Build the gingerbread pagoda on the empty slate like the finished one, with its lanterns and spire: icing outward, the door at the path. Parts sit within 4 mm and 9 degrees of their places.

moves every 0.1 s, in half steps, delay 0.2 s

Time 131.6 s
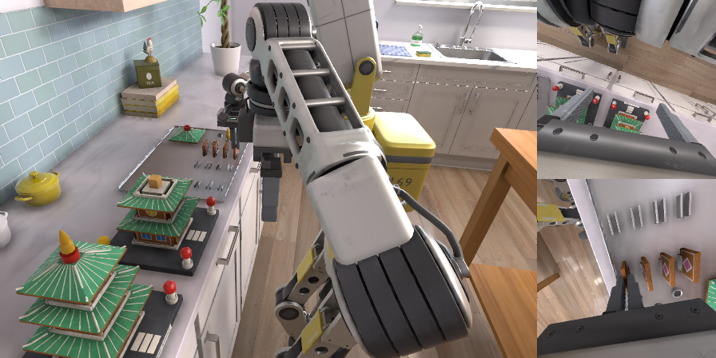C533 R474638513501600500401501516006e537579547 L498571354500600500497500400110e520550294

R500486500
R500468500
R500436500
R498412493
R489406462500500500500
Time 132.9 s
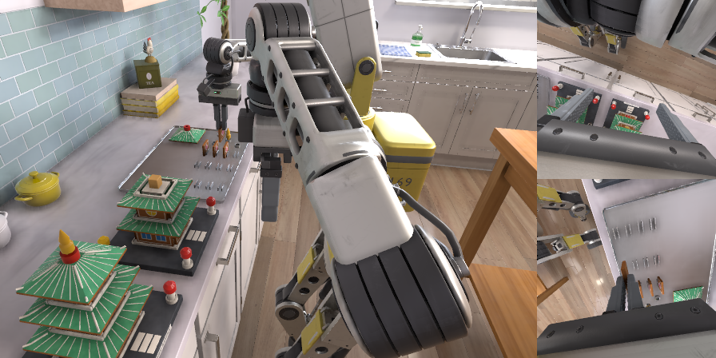C533 R464604476500600501401500516006e500559534 L498571354500600500497500400110e520550294

R466458380e425448403
R468458379500500502500e435454397
R468460379e443464391
R466468378e452472385
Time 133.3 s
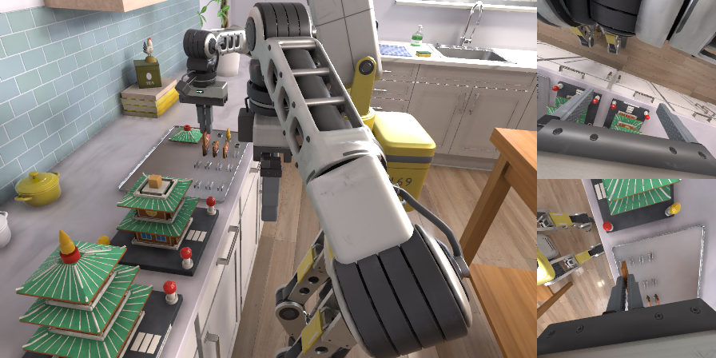C533 R457595450501600500401501516006e483548513 L498571354500600500497500400110e520550294

R465476376e461478381
R465488376
R466500387
R473530425
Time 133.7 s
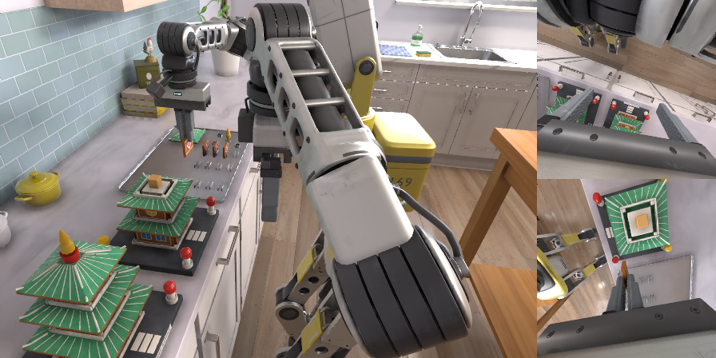C533 R450588423501600500401500516006e474544486 L498571354500600500497500400110e520550294

R481554468
R484554496
R487538503
R491518502
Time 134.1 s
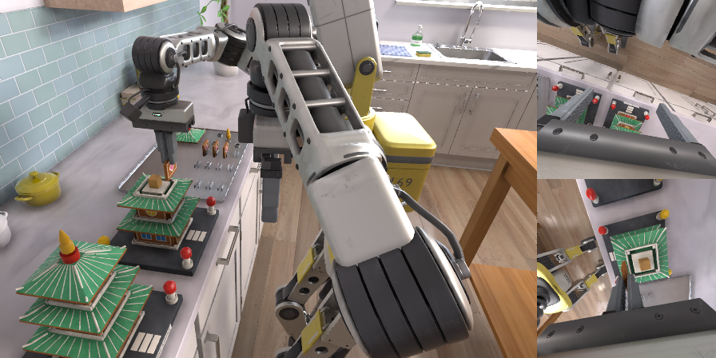C533 R445595410500600500401500516006e471548476 L498571354500600500497500400110e520550294

R498506501
hold
hold
hold
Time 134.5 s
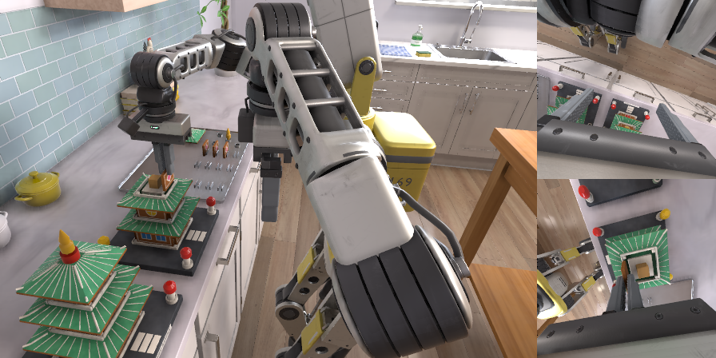C533 R444599410500600500401500516006e471549477 L498571354500600500497500400110e520550294

R498504501
R496508501
R496510501
R498508500
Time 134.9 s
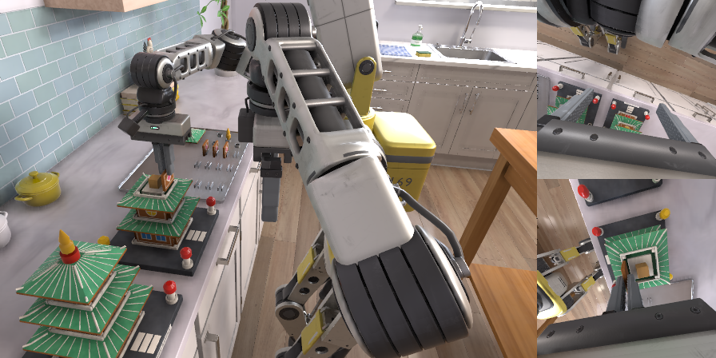C533 R444600410500600500401500516006e470550477 L498571354500600500497500400110e520550294

R500508500
R500510500
R500510500
R500510500
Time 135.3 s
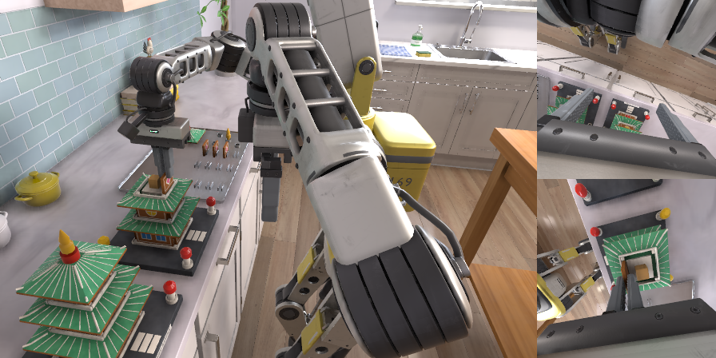C533 R443602410500600500401500516006e470551477 L498571354500600500497500400110e520550294

hold
hold
R500502500500500500510
R500502500500500500509
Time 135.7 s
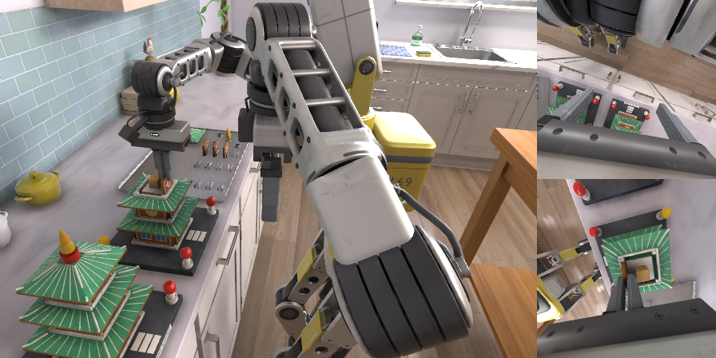C533 R443603410500600500401500516006e470551477 L498571354500600500497500400110e520550294

R500498500
R500486500
R501472504
R506462526
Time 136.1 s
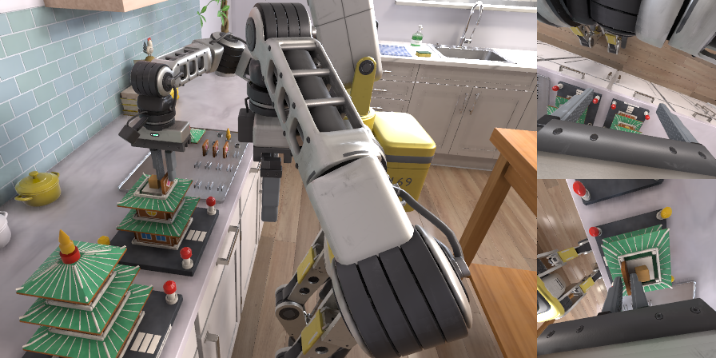C533 R443602410500600500401500516015e470551477 L498571354500600500497500400110e520550294

R511460556
R519480591
R523504613e528500610
R526520620e536508614
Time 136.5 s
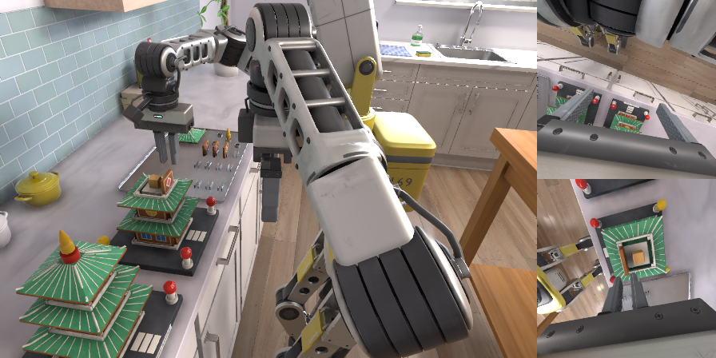C533 R446595421499600500401499516015e473548488 L498571354500600500497500400110e520550294

R528526620
R526534620
R524540617
R525542615
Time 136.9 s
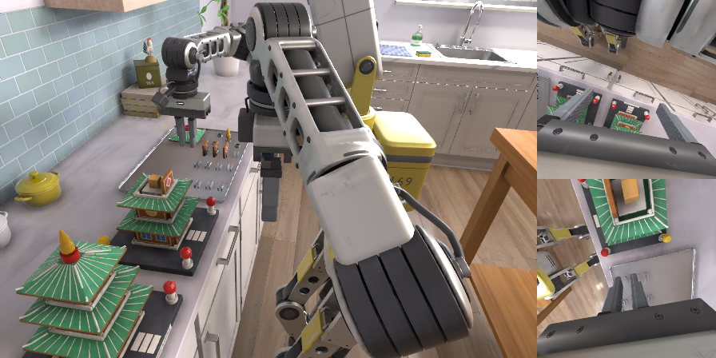C533 R451601447499600500401499516015e482552513 L498571354500600500497500400110e520550294

R527544616
R526544618e582538578
R524542617
R525540615
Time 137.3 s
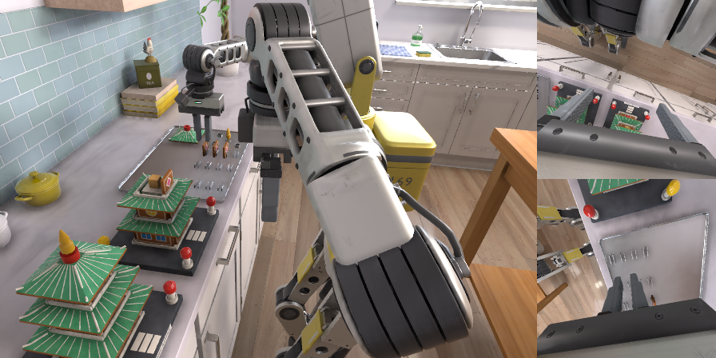C533 R457610473499600500401500516015e498561532 L498571354500600500497500400110e520550294

R525542615
R525542615
R524544611
R521548596
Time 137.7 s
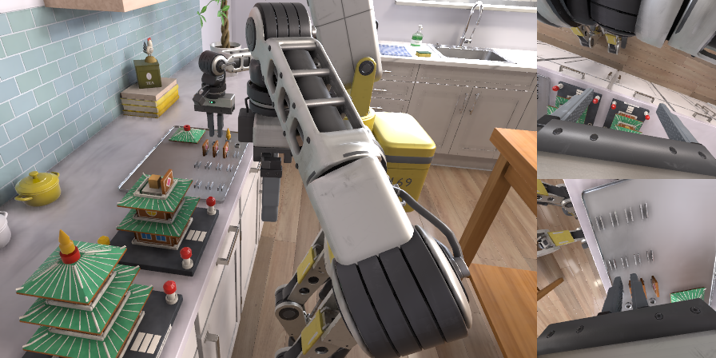C533 R462619498500600500401500516015e518571544 L498571354500600500497500400110e520550294

R517550574
R508544541
R501534513
R498518500
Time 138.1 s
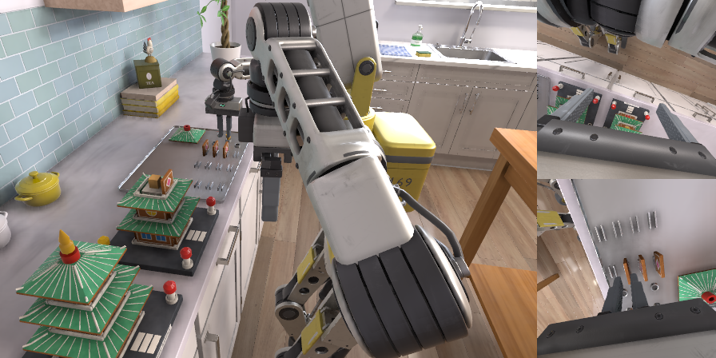C533 R466629514500600500401500516015e530576547 L498571354500600500497500400110e520550294

hold
hold
hold
R500504500
R500512500
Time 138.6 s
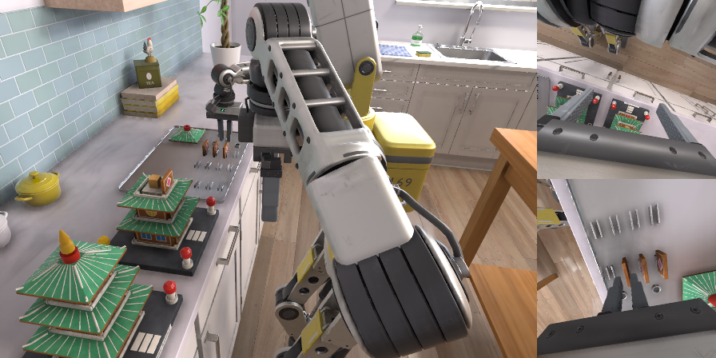C533 R465632514500600500401500516015e530577547 L498571354500600500497500400110e520550294

R500522500
R500528500500498500500
R500524500
R500516500
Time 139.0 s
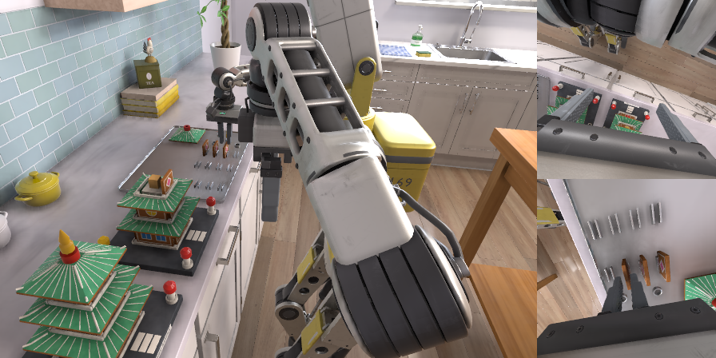C533 R465636514500600500401500515015e530577547 L498571354500600500497500400110e520550294

hold
hold
R500500500
hold
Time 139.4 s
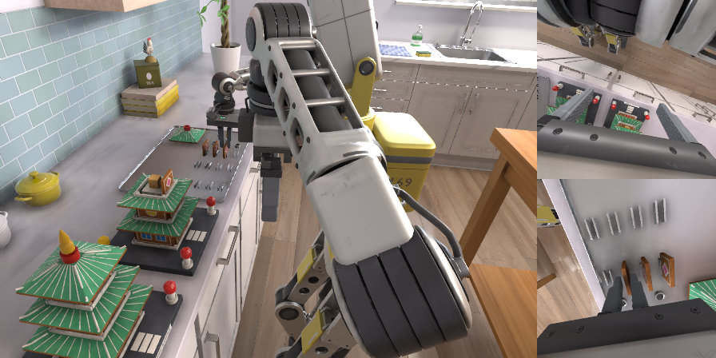C533 R465638514500600500401500515015e529577547 L498571354500600500497500400110e520550294

R500500500500500500492
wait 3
R500498500
R500486500
R500466500
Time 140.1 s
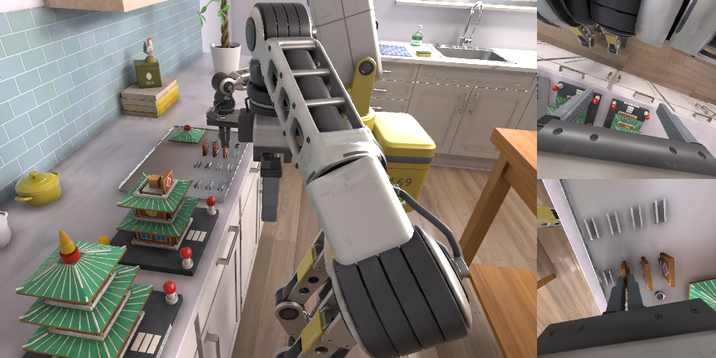C533 R465638514500600500401500515006e529577547 L498571354500600500497500400110e520550294

R500436500
R498410493500502500500
R489406462500510500500e465470491
R480416425500520498500e437456487
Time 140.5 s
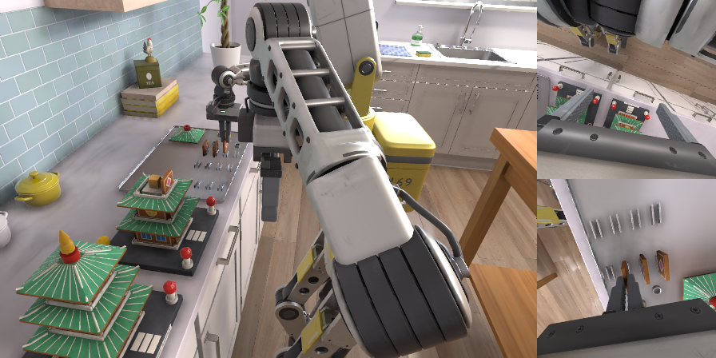C533 R465628514500600500401500515006e529576547 L498571354500600500497500400110e520550294

R472432398500536498500
R467448385500548500500
R466454380500554500500
R466456378498556500500e408444440
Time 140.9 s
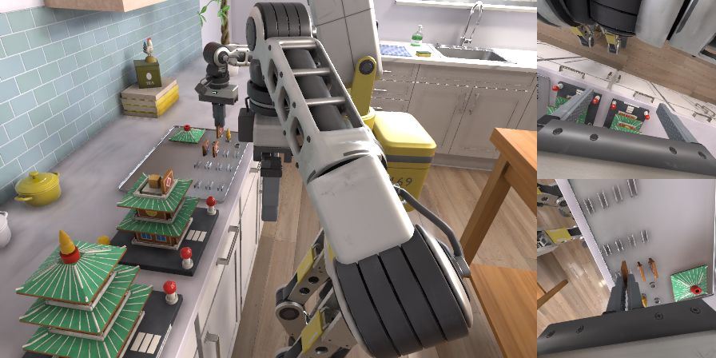C533 R461611497500600500406500535006e512566541 L498571354500600500497500400110e520550294

R466456378498556500500
R466456380500556502500
R468454381500554502500
R468456379500554500500
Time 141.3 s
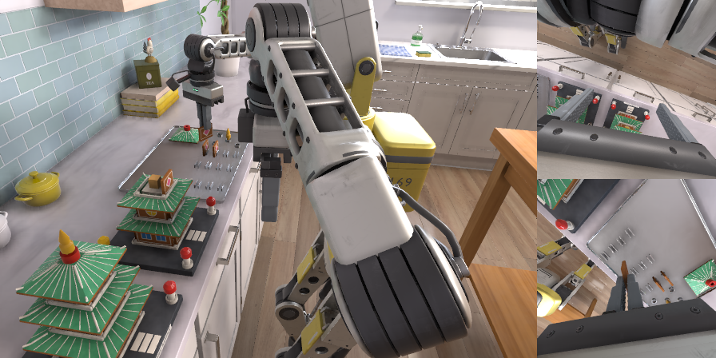C533 R453601471501600500428500569006e493554526 L498571354500600500497500400110e520550294

R466456378500556500500e446448394
R464458378500556502500
R466466378500554502500
R467474376500554502500
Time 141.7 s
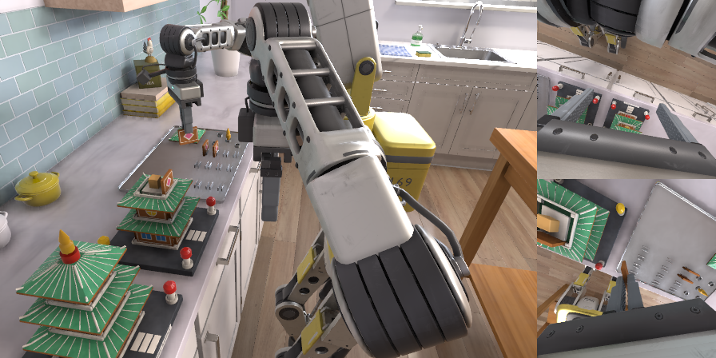C533 R446591444501600501462500592006e480544503 L498571354500600500497500400110e520550294

R465482374500554502500
R465488376500550502500
R468502387498538500500
R474518407498524500500
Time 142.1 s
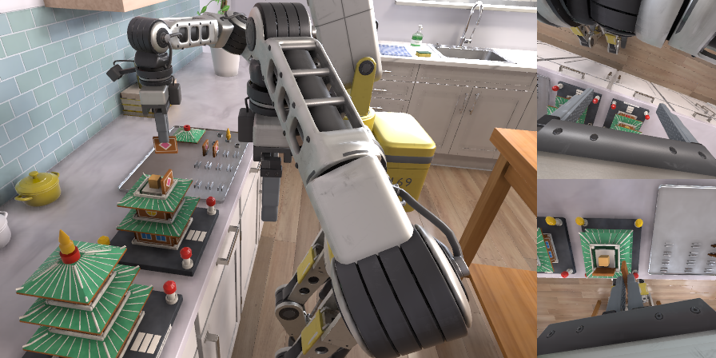C533 R439586417500600501501499600006e475540475 L498571354500600500497500400110e520550294

R483542452500510502500
R493560494
R499556514
R501540513
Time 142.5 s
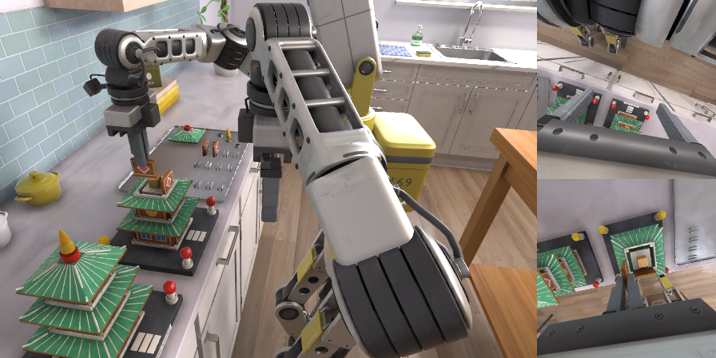C533 R435592401500600501516499599006e473545462 L498571354500600500497500400110e520550294

R500520506500500500500
hold
hold
hold
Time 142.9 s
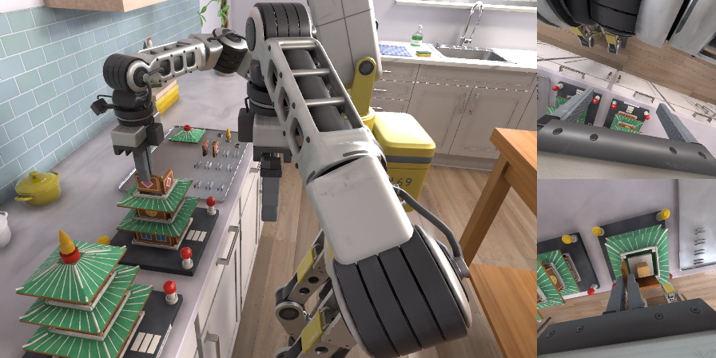C533 R435599403500600500516500599006e472547465 L498571354500600500497500400110e520550294

R501502502
R501506504
R501508504
R500508502
R500508500
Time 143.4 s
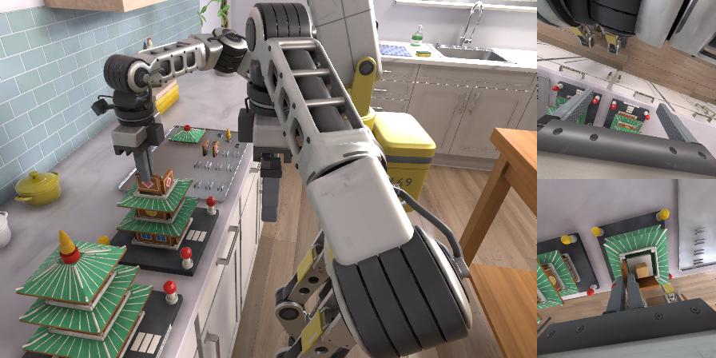C533 R435600404500600500516500599006e472547466 L498571354500600500497500400110e520550294

R500510500
R500510500
R500510500
R500508500
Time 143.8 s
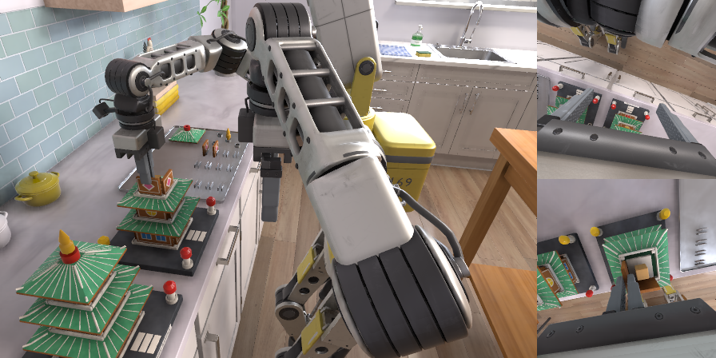C533 R435602404500600500516500599006e471548466 L498571354500600500497500400110e520550294

hold
hold
R500502500500500500509
hold
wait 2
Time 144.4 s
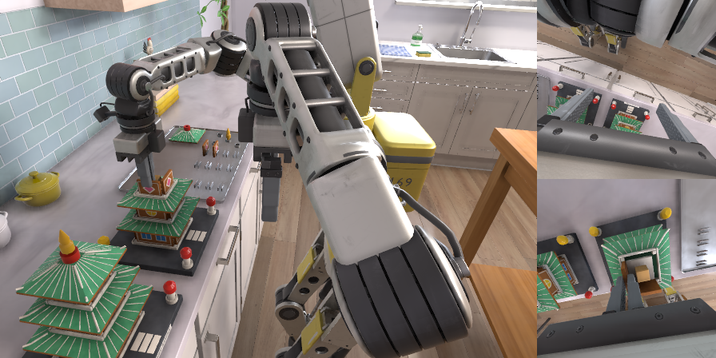C533 R435603404500600500516500599006e471548466 L498571354500600500497500400110e520550294

hold
hold
R500496500
R500484500
R501470504
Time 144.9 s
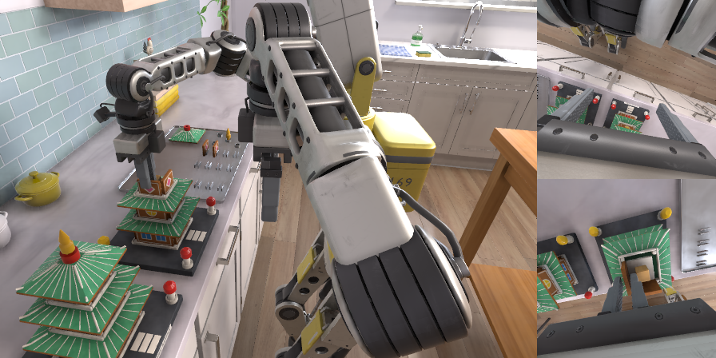C533 R435603404500600500516500599015e471548466 L498571354500600500497500400110e520550294

R506462532500506500500
R512464567500514500500e515466565
R519480599500530500500
R524500619500546500500
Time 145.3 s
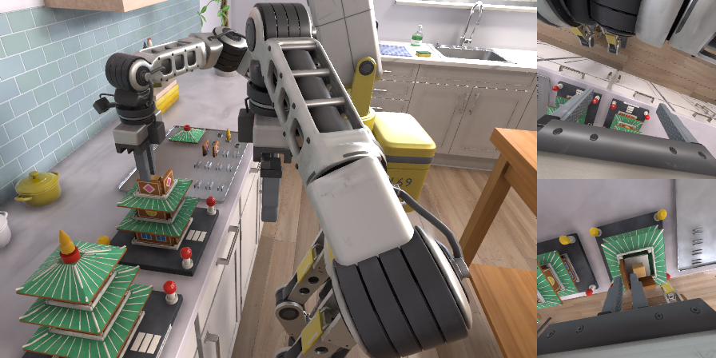C533 R436597409500600500519500598015e473544473 L498571354500600500497500400110e520550294

R526516628500554500500
R526522628500556500500
R526530628500556498500
R524538626500556498500
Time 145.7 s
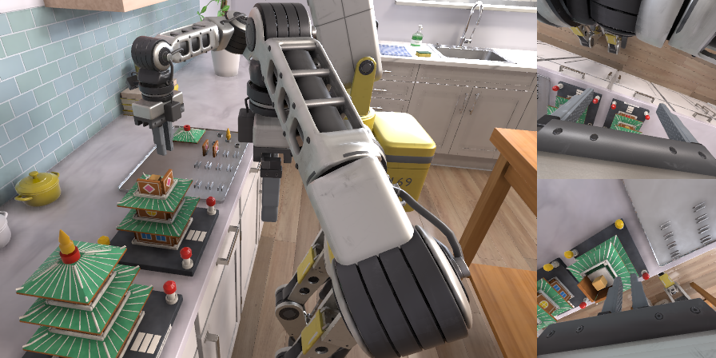C533 R441597434499600500551500586015e480541499 L498571354500600500497500400110e520550294

R523542623500556498500e557516595
R523544623500556500500
R525544624502556500500
R525544624502556499500
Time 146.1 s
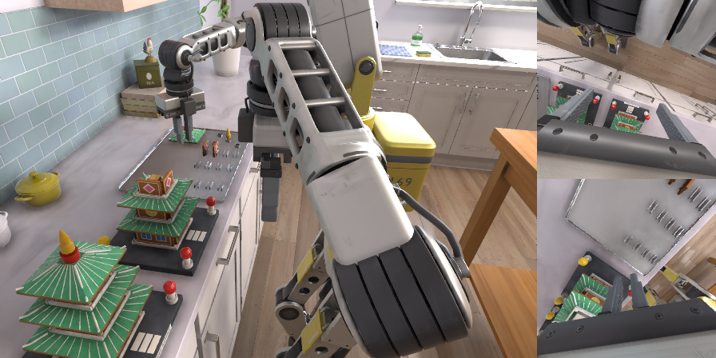C533 R446605462500600500582500558015e492545521 L498571354500600500497500400110e520550294

R523544621500556498500
R523544621500556500500
R523544621502554500500e574564558
R522544617502550500500e569570546
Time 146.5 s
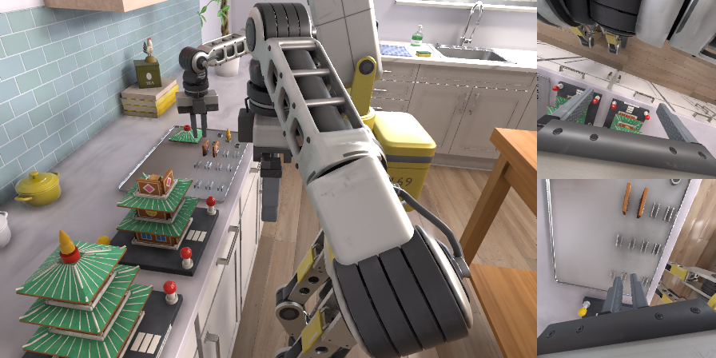C533 R451615488500600499598500519015e508555537 L498571354500600500497500400110e520550294

R520550602500538498500e560562533
R517550582500522498500
R509544548502510500500
R502536515
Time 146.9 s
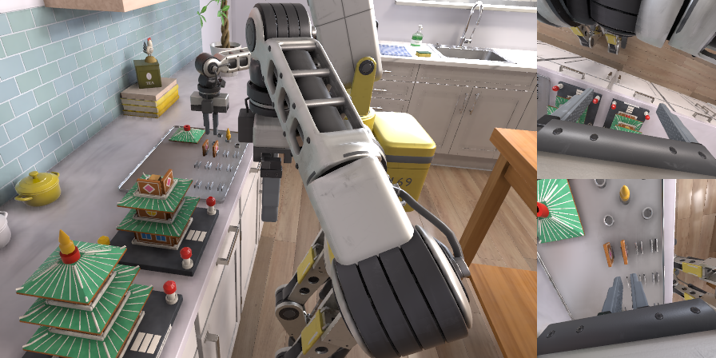C533 R456625512500600499599500486015e521568545 L498571354500600500497500400110e520550294

R500520500
R499506498
hold
hold
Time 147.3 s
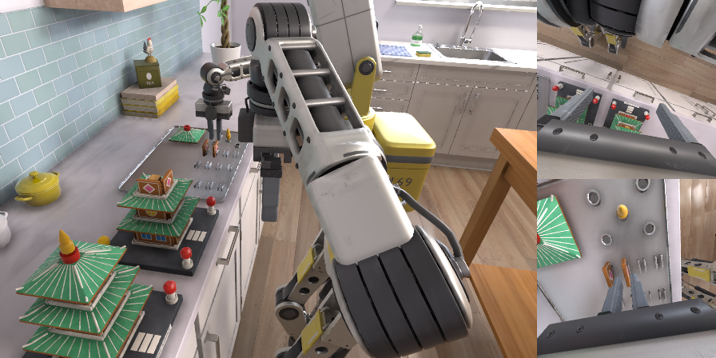C533 R457632516500600500599500483015e522570545 L498571354500600500497500400110e520550294

R500506500
R498512500
R498522500
R498526500
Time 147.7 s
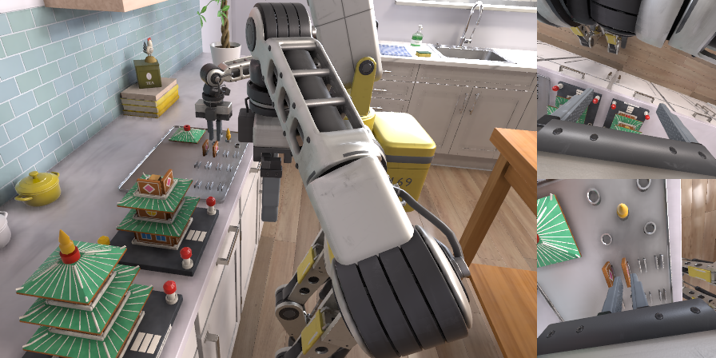C533 R456633515500600500599500484015e522570545 L498571354500600500497500400110e520550294

R500524500
R500516500
R500508500
hold
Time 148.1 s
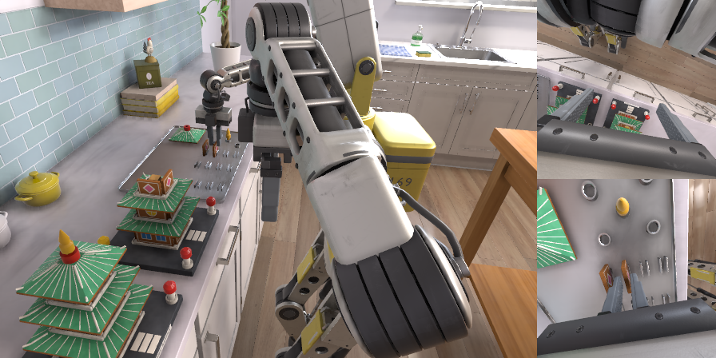C533 R456638515500600500599500484015e521571545 L498571354500600500497500400110e520550294

hold
hold
R500500500500500500492
hold
hold
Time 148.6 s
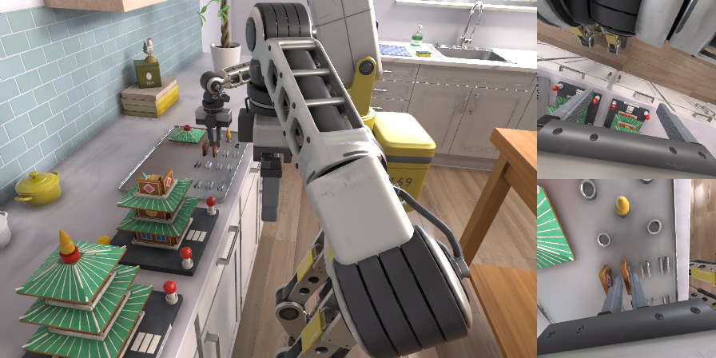C533 R456638515500600500599500484013e521571545 L498571354500600500497500400110e520550294

hold
R500492500
R500478500
R500452500
R500422500
